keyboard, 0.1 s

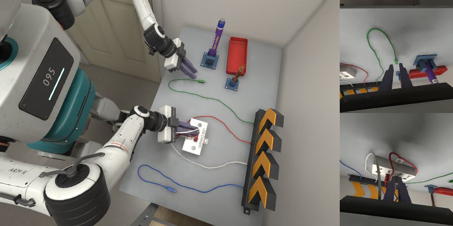R 92 692 186, 78 63 -1, 1 0 100, 11. L 101 687 458, 63 77 -12, 18 0 98, 21. Camera 749, -1 93 36, 100 1 0

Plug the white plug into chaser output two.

R> d2 r5 w1 l1 x10
